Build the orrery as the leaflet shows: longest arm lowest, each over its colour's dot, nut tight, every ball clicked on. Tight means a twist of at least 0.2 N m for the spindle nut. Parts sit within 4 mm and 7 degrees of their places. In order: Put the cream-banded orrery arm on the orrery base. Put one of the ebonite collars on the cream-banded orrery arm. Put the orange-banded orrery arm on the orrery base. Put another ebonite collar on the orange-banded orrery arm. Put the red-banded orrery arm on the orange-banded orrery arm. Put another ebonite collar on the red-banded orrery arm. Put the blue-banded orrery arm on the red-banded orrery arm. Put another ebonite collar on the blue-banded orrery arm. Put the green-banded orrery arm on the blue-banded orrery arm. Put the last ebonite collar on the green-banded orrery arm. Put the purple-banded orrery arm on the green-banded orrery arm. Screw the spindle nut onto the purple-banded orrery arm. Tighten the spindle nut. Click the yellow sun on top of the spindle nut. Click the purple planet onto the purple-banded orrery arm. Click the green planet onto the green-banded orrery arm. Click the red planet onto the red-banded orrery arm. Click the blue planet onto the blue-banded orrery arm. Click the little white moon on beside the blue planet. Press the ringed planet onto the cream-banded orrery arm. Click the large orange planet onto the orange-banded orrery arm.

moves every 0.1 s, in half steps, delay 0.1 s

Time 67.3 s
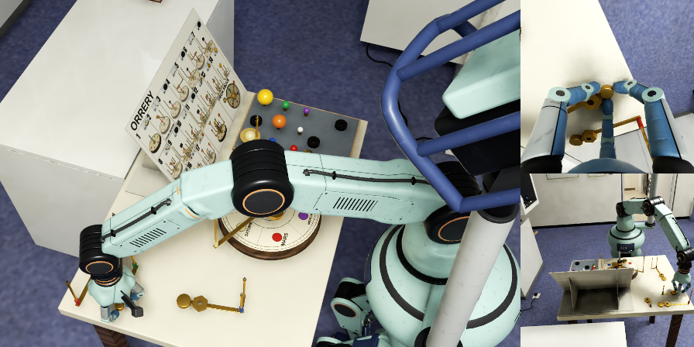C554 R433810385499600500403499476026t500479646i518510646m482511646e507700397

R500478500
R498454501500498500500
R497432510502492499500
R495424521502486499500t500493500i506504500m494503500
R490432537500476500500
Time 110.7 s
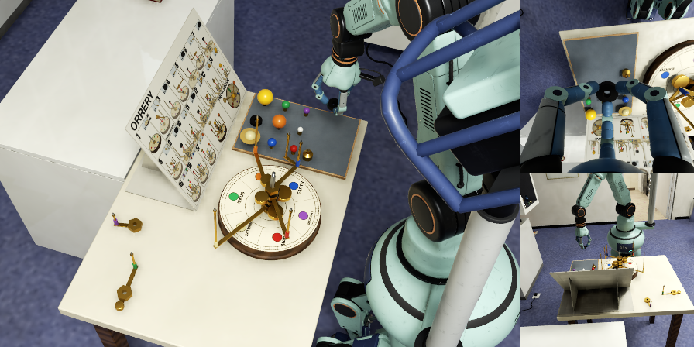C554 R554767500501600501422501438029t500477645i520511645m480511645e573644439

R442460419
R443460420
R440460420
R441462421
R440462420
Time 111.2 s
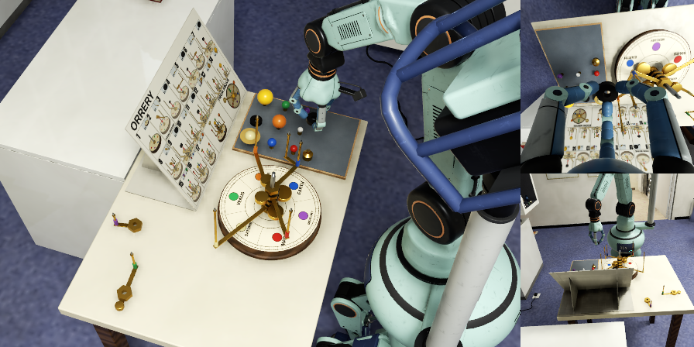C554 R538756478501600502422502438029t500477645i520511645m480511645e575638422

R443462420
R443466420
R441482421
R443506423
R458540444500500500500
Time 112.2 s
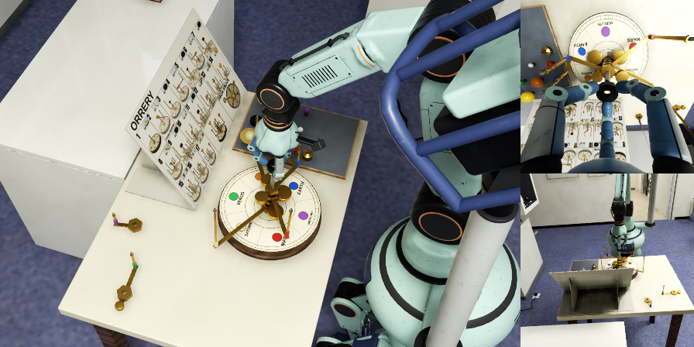C554 R517761448501600502422502438029t500477645i520511645m480511645e571638416

hold
hold
hold
R501504502
R501508502498500501500
R500510500
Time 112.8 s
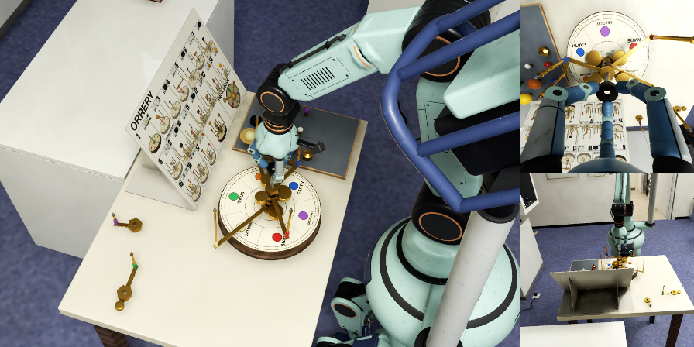C554 R517763448501600501422502438029t500477645i520511645m480511645e570638417

R500510500
R500510500
R501512502
R501512502
R500512500
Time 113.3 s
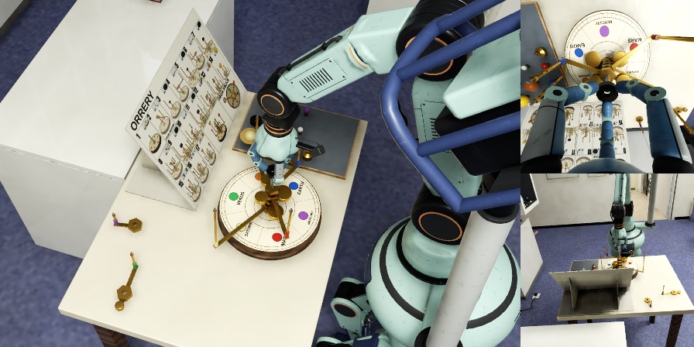C554 R517766448501600501422501438029t500477645i520511645m480511645e568639418

R500510500
R500510500
R500512500
R500512500
hold
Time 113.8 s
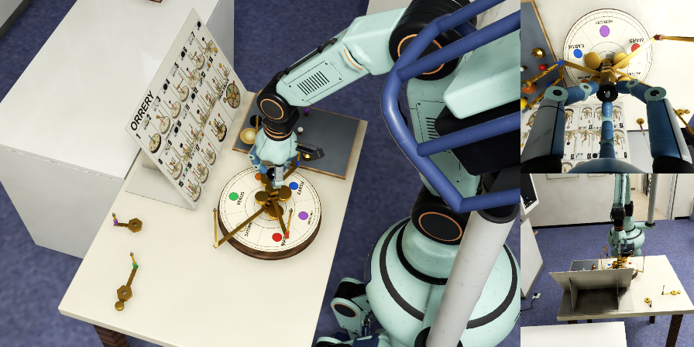C554 R517769448500600501422501438029t500477645i520511645m480511645e566640419

hold
hold
R500508500
R500518500
R500528500
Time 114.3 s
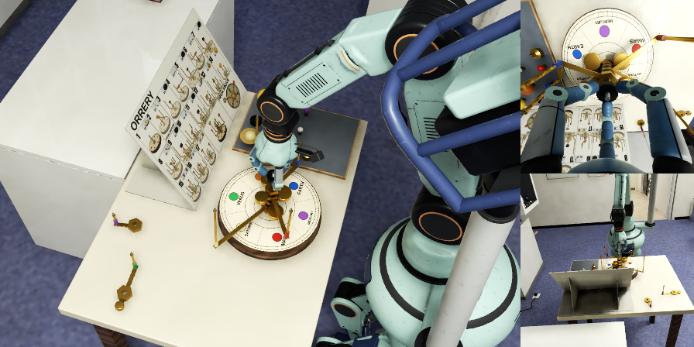C554 R517771448501600501422501438029t500477645i520511645m480511645e565641420

R500534500
R500530500501500502500
R500522500t500504499i494497498m506497498
R500512500t500501499i498499499m502499499
R500506500t500499500i501500500m499500500
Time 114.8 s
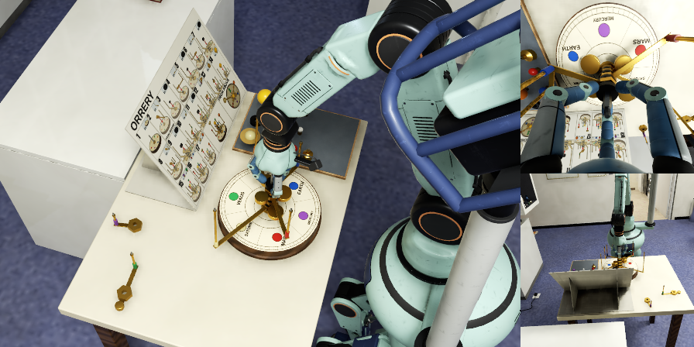C554 R517778448500600501422501438030t500477646i520511645m480511645e559643423

Rt500498500i502501500m498501500
hold
hold
Rt500499500
R500498500t500498501i502501501m498501501
R500480500t500498501i502502501
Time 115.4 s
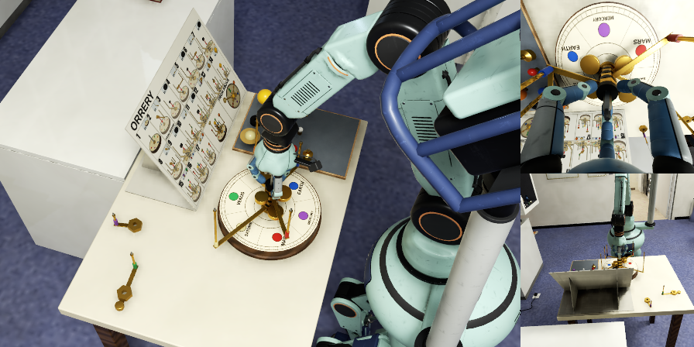C554 R517779448500600501422500438034t500475646i522512645m478512645e559644423

R500458500t500498501m498501501
R500434500i502501500
R499418498t500505500i497498500m504498500
R491412494
R480418485499502498500t500505500m504498500
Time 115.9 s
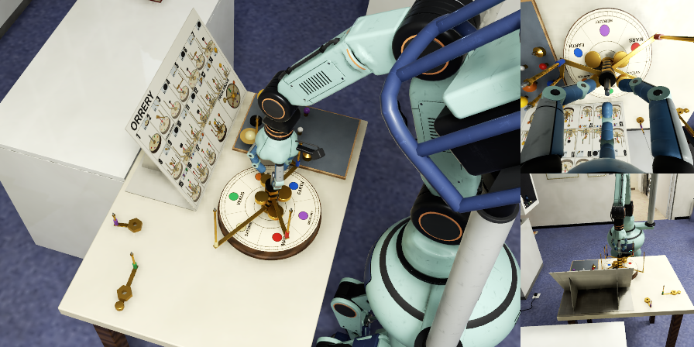C554 R517765448500600501422500438037t500474647i524514646m477513646e569639418

R458432469499506498500t500501500i499500500m501500500
R435452453499508498500t500504498i496497498m505497498
R419478442500510500500t500501500i498499500m501499500
R412498435498512501500t500503499i497498499m503498499
R410510432498512501500t500505499i494497498m506497498
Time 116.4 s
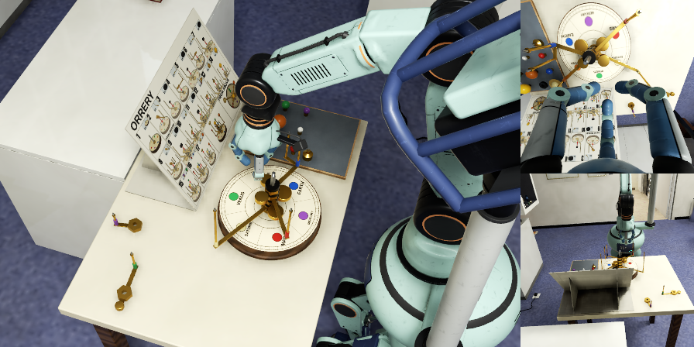C554 R504750438500600502418501442025t500480646i519511645m483510645e571637413

R410512432498510501500t500499501i500500501m499501501
R410514432498512501500t500497501
R409514435498512501500
R411514434498512501500
R410514432497512502500
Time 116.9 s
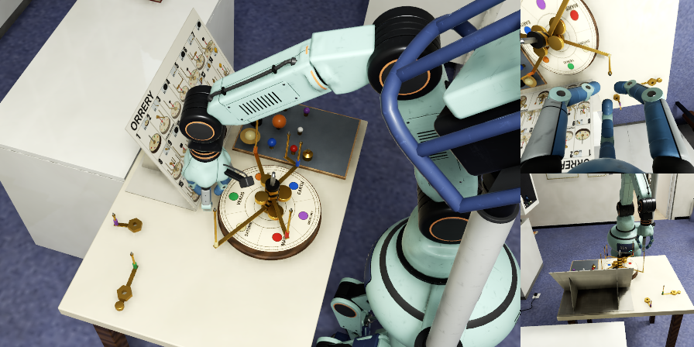C554 R480752420501600502412502452025t500479646i518510646m482510646e553644412

R411514434497510502500
R409514435498510501500
R409512435500512503500
R410514432500512503500
R411520434498512501500
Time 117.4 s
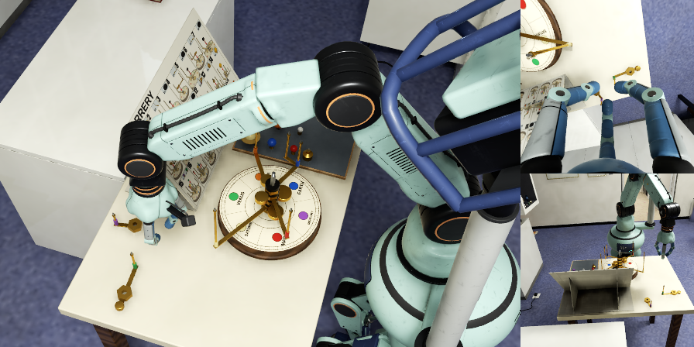C554 R455755402501600501408501462026t500479646i518510646m482511647e534657406

R415532440498510501500
R430552450500508503500
R446572462500506503500
R467586477500504503500
R483592490
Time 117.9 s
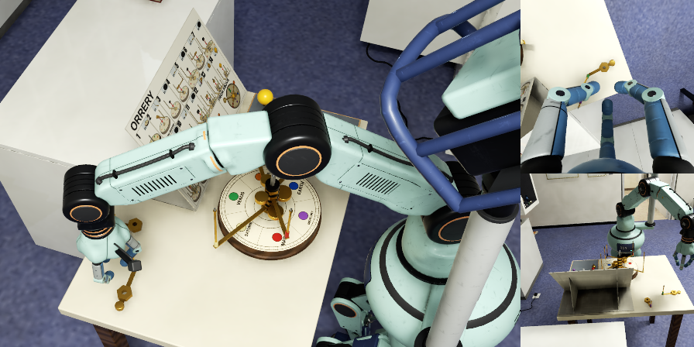C554 R435766387501600501405501470026t500479646i518510646m482511647e517677398

R493596497
R498596501498500501500
R501596502
R501592502
R500578500
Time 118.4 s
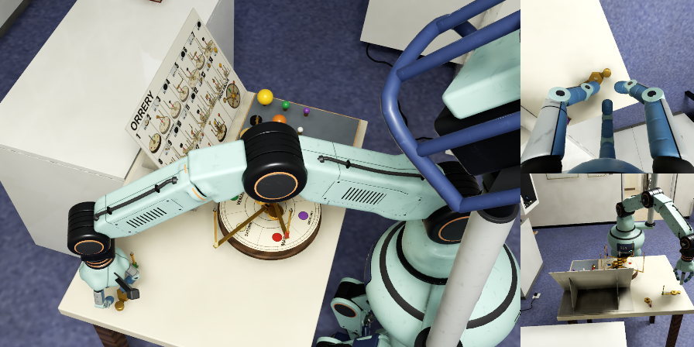C554 R433792385500600500404500471026t500479646i518510646m482511647e510691397

R500556500
R500530500
hold
R500500500
hold
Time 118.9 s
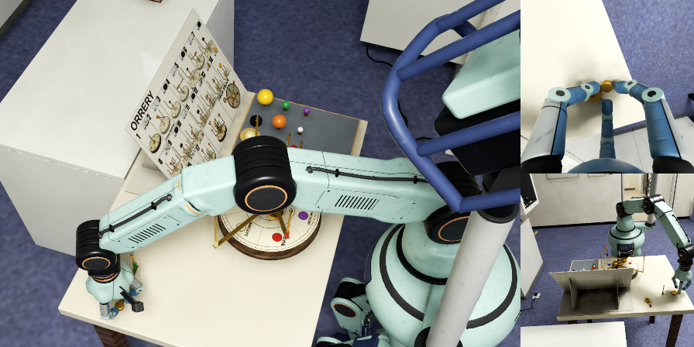C554 R433805385500600500404500471026t500479646i518510646m482511647e507698397

hold
R501508502
R501516502
R500520500
R498518501
R498518501
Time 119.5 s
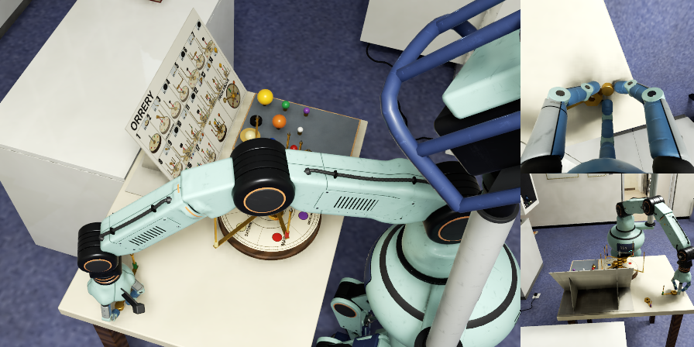C554 R433808385500600500404500471026t500479646i518510646m482511647e507699397

R500516500
R500510500
hold
Rt500505500i495497500m504497500
R502506499500500500500t500505498i493496497m507496497
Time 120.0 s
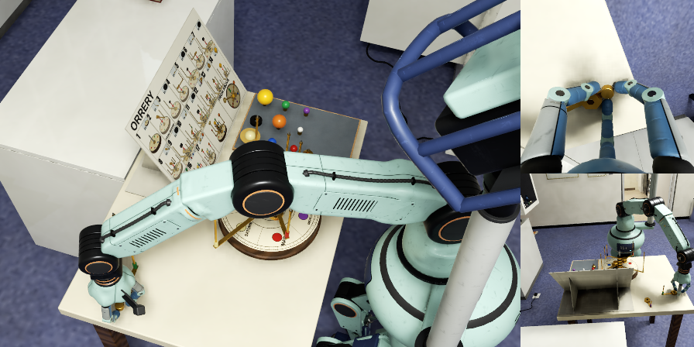C554 R433810386500600500404500471026t500479646i518510646m482510646e506701397

Rt500518491i477487486m523487486
Rt500528483i466481472m534481473
Rt500529481i465480469m535480469
Rm534481471
hold
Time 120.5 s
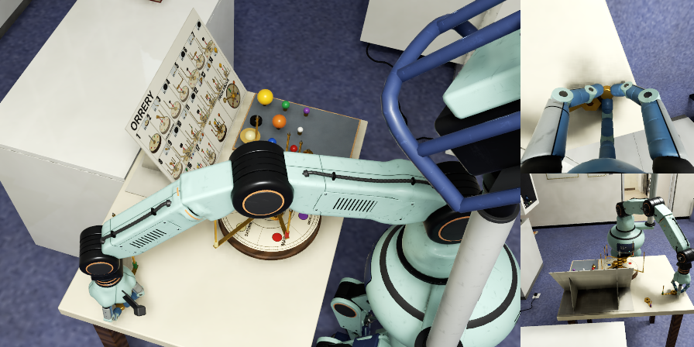C554 R433810386500600500404500471012t500485644i512507644m488507644e506701396

Ri467480470
hold
R498500501
R498486501
R499466498
R502444499
R502432499
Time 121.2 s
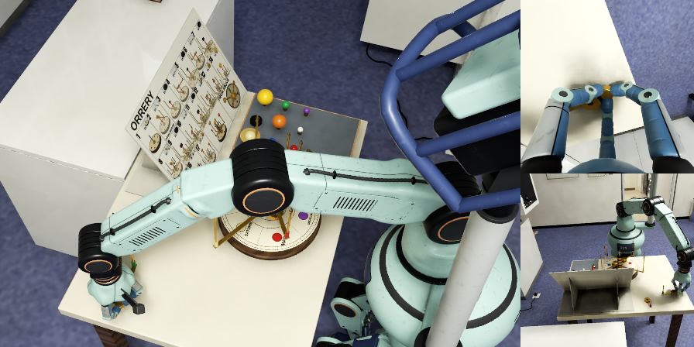C554 R433807386500600500404500471012t500485644i512507644m488507644e507699397

R500426500
R500424500
R500426500
R500428500
R500428500m533480470
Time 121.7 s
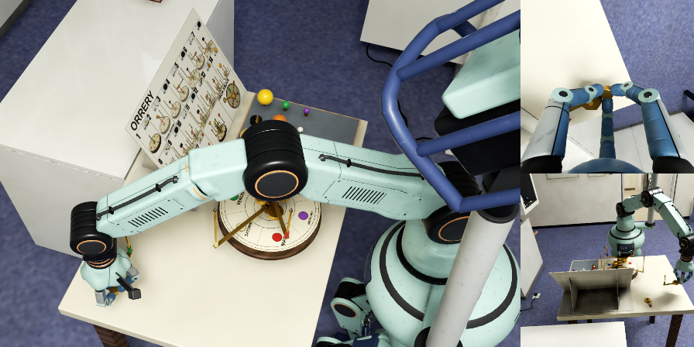C554 R433788385499600500404499471012t500485644i512507644m488507644e511688397

R503426500
R508426504500496500500
R514430510500492500500
R528432519502488499500
R545438529502480499500
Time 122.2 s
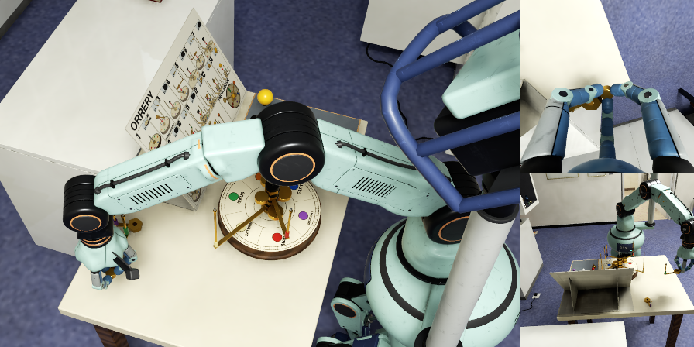C554 R435768386499600500405499468012t500485644i512507644m488507644e517677398

R563450541501470502500
R577466549501464502500
R582478552502464499500
R582486552502464499500
R580488551503462500500
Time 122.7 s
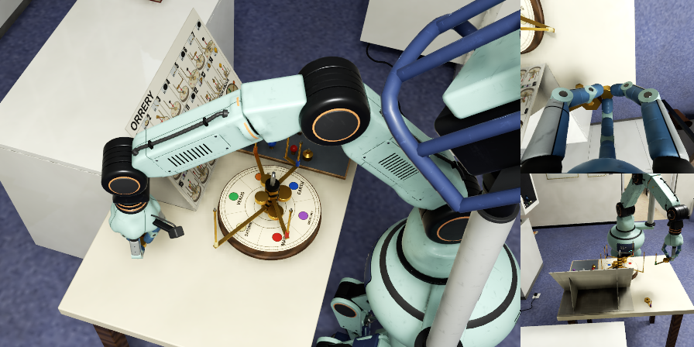C554 R452757398498600500418498443012t500485644i512507644m488507644e533658404

R580488551503462500500
R582488552502462499500
R580488551502462499500
R579488552503462500500
R580488553504462499500
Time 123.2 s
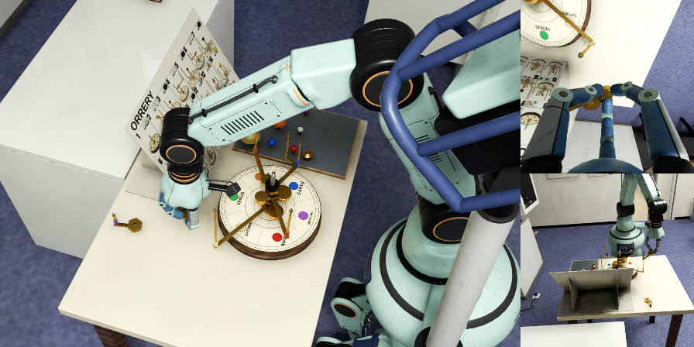C554 R474754412497600500443498418012t500485644i512507644m488507644e550646410

R582488552504462499500
R580488551503464500500
R579488552503464500500
R579488552504462499500
R579488552504462499500
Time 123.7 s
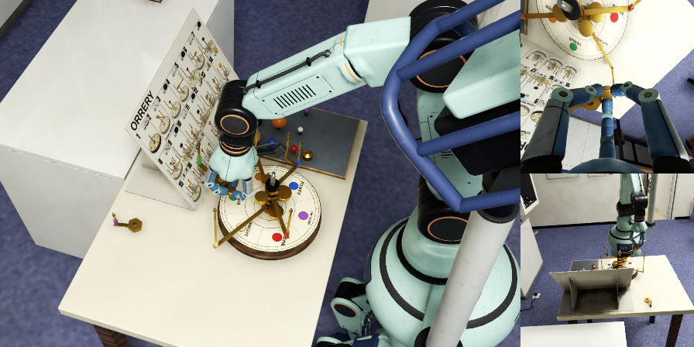C554 R495751426495600501475500403012t500485644i512507644m488507644e569638412

R580490551504462499500
R580496551504462499500
R578506550504464499500
R567532546504468499500
R553556536503474498500
